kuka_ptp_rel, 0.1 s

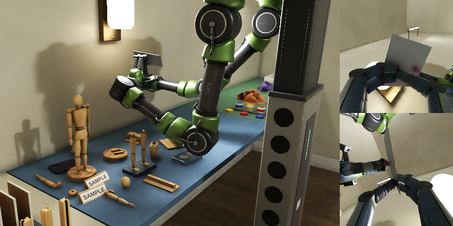R joints -9 33 62 102 -110 -87, 550 38 384, -37 54 76, 32 -69 65, 0, tips 0 -7 145, 12 7 146, -12 8 146. L joints 10 0 119 86 -86 -60, 492 75 406, 22 -75 62, 16 -60 -78, 0, tips 0 7 129, 12 -7 131, -12 -7 130. Torso joints 624. Base. Camera -389 1140 594, 55 -78 -29, -81 -58 3

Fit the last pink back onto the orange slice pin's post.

L: PTP_REL {A1 0.16, A2 -0.10, A3 -0.04, A4 0.09, A5 -0.13, A6 -0.15}
